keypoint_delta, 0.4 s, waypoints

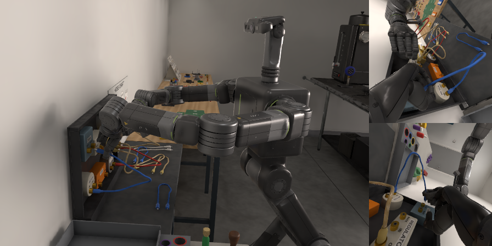R -237 394 1119, -79 38 -49, 53 0 -85, 9, tips 17 30 107, 18 65 108, 6 43 75, -10 40 67, -21 39 60. L -240 445 1019, -37 93 1, -4 0 -100, 0, tips 18 -38 106, 19 -54 108, 7 -45 63, -10 -43 56, -22 -41 51. Base. Camera 1513, 1 29 96, 100 -4 0

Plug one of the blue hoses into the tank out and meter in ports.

R485485501503497492499497501t500500500i500500500m500500500l500500500 L497499500507503499507503499t501492496i502507496m500500500r500500500l500500500 B500500500
